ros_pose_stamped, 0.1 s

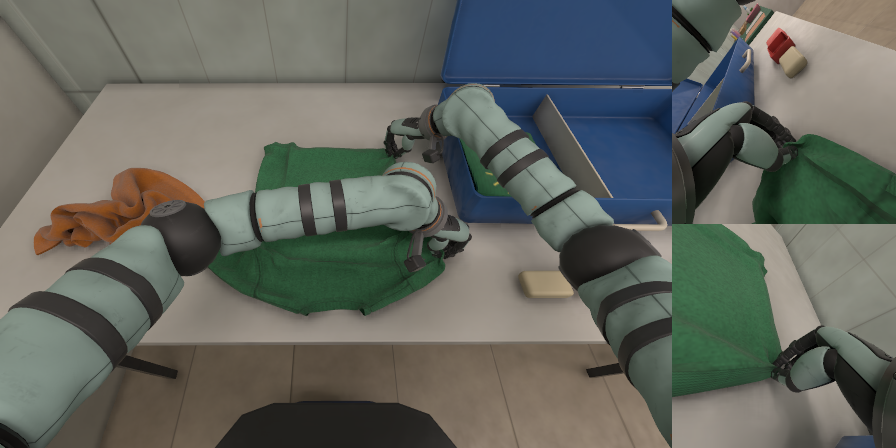R 685 -136 25, 10 4 -99, 70 71 10, 0, tips 14 37 103, 18 48 105, 3 43 103. L 440 -194 12, 0 -3 -100, -18 98 -3, 0, tips 14 -35 102, 18 -47 105, 3 -47 104. Base. Head 0 44. Camera 186 -1 495, 55 0 -84, 0 -100 0
right_pose: {position: {x: 0.6852, y: -0.1363, z: 0.0245}, orientation: {x: 0.379, y: 0.924, z: 0.036, w: 0.039}}
right_gripper: {position: 0.0000}
right_thumb: {thumb_x: 0.0136, thumb_y: 0.0374, thumb_z: 0.1026}
right_index: {index_x: 0.0179, index_y: 0.0481, index_z: 0.1050}
right_middle: {middle_x: 0.0032, middle_y: 0.0426, middle_z: 0.1027}
left_pose: {position: {x: 0.4397, y: -0.1944, z: 0.0120}, orientation: {x: -0.091, y: 0.996, z: -0.015, w: 0.001}}
left_gripper: {position: 0.0000}
left_thumb: {thumb_x: 0.0139, thumb_y: -0.0346, thumb_z: 0.1024}
left_index: {index_x: 0.0182, index_y: -0.0469, index_z: 0.1045}
left_middle: {middle_x: 0.0031, middle_y: -0.0474, middle_z: 0.1038}
base: {forward: 0.0000, left: 0.0000, turn_left: 0.000}
head: {pan: -0.002, tilt: 0.769}

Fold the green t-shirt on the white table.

right_pose: {position: {x: 0.6856, y: -0.1352, z: 0.0294}, orientation: {x: 0.379, y: 0.924, z: 0.036, w: 0.039}}
right_gripper: {position: 0.0001}
right_thumb: {thumb_x: 0.0145, thumb_y: 0.0469, thumb_z: 0.0985}
right_index: {index_x: 0.0167, index_y: 0.0383, index_z: 0.1009}
right_middle: {middle_x: 0.0034, middle_y: 0.0431, middle_z: 0.1027}
left_pose: {position: {x: 0.4389, y: -0.1924, z: 0.0222}, orientation: {x: -0.091, y: 0.996, z: -0.015, w: 0.001}}
left_thumb: {thumb_x: 0.0148, thumb_y: -0.0448, thumb_z: 0.0983}
left_index: {index_x: 0.0173, index_y: -0.0382, index_z: 0.1012}
left_middle: {middle_x: 0.0041, middle_y: -0.0444, middle_z: 0.1028}
base: {forward: -0.0001, left: 0.0001, turn_left: 0.000}
